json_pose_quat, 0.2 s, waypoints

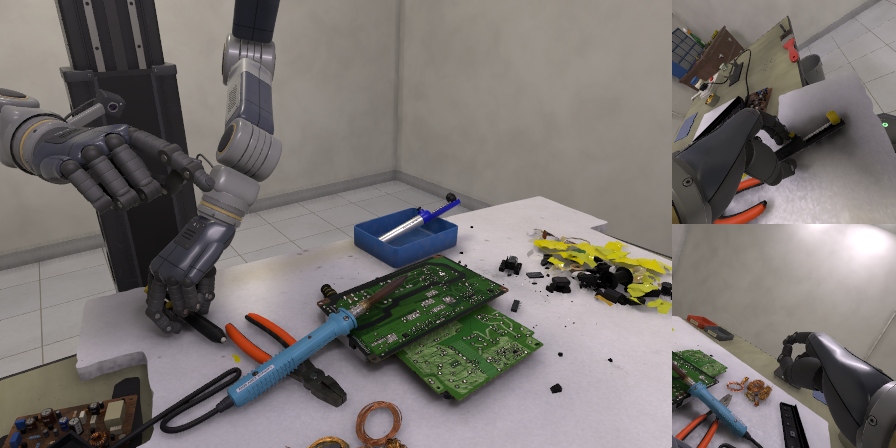R 316 -34 206, 52 42 -74, 74 21 64, 0, tips 33 78 95, 29 110 121, 5 40 64, -10 38 59, -22 37 55. L 183 -12 15, -3 -1 -100, -29 96 0, 30, tips 15 -26 123, 24 -71 125, 6 -71 125, -10 -40 65, -21 -39 59. Camera 749 -110 372, -79 47 -40, 52 85 -3
{"right": {"position": [0.316, -0.034, 0.206], "rotation": [0.102, 0.527, 0.770, 0.346], "gripper": 0.000, "thumb": [0.033, 0.078, 0.095], "index": [0.029, 0.110, 0.121], "middle": [0.005, 0.040, 0.064], "ring": [-0.010, 0.038, 0.059], "little": [-0.022, 0.037, 0.055]}, "left": {"position": [0.183, -0.012, 0.015], "rotation": [0.018, 0.146, -0.989, 0.001], "gripper": 0.030, "thumb": [0.015, -0.026, 0.123], "index": [0.024, -0.071, 0.125], "middle": [0.006, -0.071, 0.125], "ring": [-0.010, -0.040, 0.065], "little": [-0.021, -0.039, 0.059]}}

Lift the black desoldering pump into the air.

{"right": {"middle": [0.005, 0.041, 0.064], "ring": [-0.010, 0.037, 0.060], "little": [-0.021, 0.037, 0.055]}, "left": {"rotation": [0.017, 0.146, -0.989, 0.001], "gripper": 0.037, "thumb": [0.015, -0.021, 0.124], "index": [0.024, -0.072, 0.126], "middle": [0.006, -0.073, 0.125], "ring": [-0.010, -0.040, 0.067]}}
